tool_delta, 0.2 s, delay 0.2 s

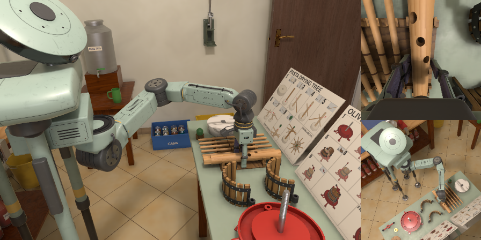R 209 620 868, 0 100 0, 8 0 -100, 48. Base. Camera 648, -2 45 89, 100 5 0

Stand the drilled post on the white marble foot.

R500500500500500500460 B500500500
